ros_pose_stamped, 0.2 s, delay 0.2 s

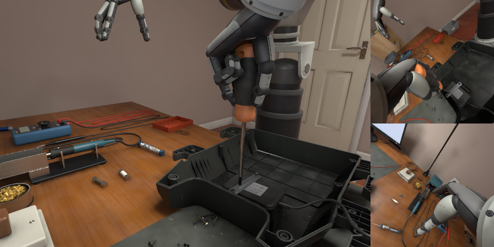R 594 -69 280, 0 0 -100, 100 0 0, 81, tips 13 -10 103, 18 89 104, 3 90 105, -11 90 102, -24 88 86. L 575 241 191, -13 8 -99, 9 99 7, 20, tips 12 -23 104, 20 -54 105, 5 -56 104, -9 -36 47, -18 -35 43. Camera 836 427 254, -61 -73 -30, -77 64 1
right_pose: {position: {x: 0.5939, y: -0.0689, z: 0.2797}, orientation: {x: -0.708, y: -0.706, z: 0.000, w: 0.000}}
right_gripper: {position: 0.0806}
right_thumb: {thumb_x: 0.0125, thumb_y: -0.0103, thumb_z: 0.1033}
right_index: {index_x: 0.0178, index_y: 0.0890, index_z: 0.1043}
right_middle: {middle_x: 0.0033, middle_y: 0.0896, middle_z: 0.1053}
right_ring: {ring_x: -0.0106, ring_y: 0.0899, ring_z: 0.1022}
right_little: {little_x: -0.0237, little_y: 0.0878, little_z: 0.0858}
left_pose: {position: {x: 0.5747, y: 0.2408, z: 0.1909}, orientation: {x: -0.041, y: -0.996, z: -0.038, w: 0.069}}
left_gripper: {position: 0.0196}
left_thumb: {thumb_x: 0.0123, thumb_y: -0.0232, thumb_z: 0.1036}
left_index: {index_x: 0.0201, index_y: -0.0544, index_z: 0.1045}
left_middle: {middle_x: 0.0053, middle_y: -0.0564, middle_z: 0.1037}
left_ring: {ring_x: -0.0088, ring_y: -0.0359, ring_z: 0.0467}
left_little: {little_x: -0.0184, little_y: -0.0353, little_z: 0.0430}

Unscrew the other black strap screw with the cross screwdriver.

right_pose: {position: {x: 0.5937, y: -0.0688, z: 0.2792}, orientation: {x: -0.708, y: -0.706, z: 0.000, w: 0.000}}
left_pose: {position: {x: 0.5816, y: 0.2402, z: 0.1900}, orientation: {x: -0.045, y: -0.996, z: -0.039, w: 0.069}}
left_gripper: {position: 0.0046}
left_thumb: {thumb_x: 0.0152, thumb_y: -0.0441, thumb_z: 0.0968}
left_index: {index_x: 0.0183, index_y: -0.0471, index_z: 0.1029}
left_middle: {middle_x: 0.0050, middle_y: -0.0489, middle_z: 0.1009}
left_ring: {ring_x: -0.0090, ring_y: -0.0361, ring_z: 0.0464}
left_little: {little_x: -0.0181, little_y: -0.0353, little_z: 0.0432}
